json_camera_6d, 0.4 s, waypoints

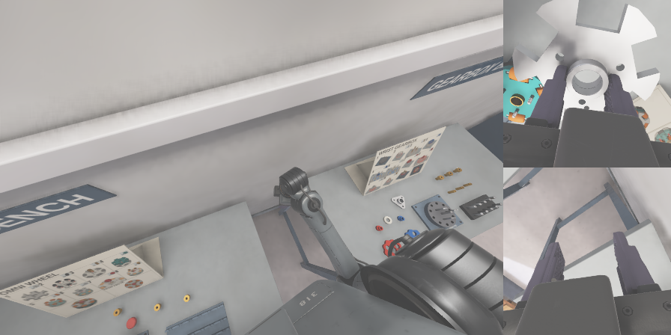R 129 130 701, 1 42 91, 7 -90 42, 56. L -682 750 475, -1 42 91, -84 -50 22, 44. Base. Camera 1807, 0 -42 -91
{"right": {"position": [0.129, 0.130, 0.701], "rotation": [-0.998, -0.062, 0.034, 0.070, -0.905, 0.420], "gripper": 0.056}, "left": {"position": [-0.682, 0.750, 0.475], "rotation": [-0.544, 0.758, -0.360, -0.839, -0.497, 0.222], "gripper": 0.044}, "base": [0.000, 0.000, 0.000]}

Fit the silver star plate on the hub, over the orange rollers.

{"right": {"position": [0.129, 0.130, 0.701], "rotation": [-0.998, -0.062, 0.034, 0.070, -0.905, 0.420], "gripper": 0.056}, "left": {"position": [-0.597, 0.744, 0.527], "rotation": [-0.586, 0.736, -0.340, -0.810, -0.535, 0.239], "gripper": 0.030}, "base": [0.000, 0.000, 0.000]}
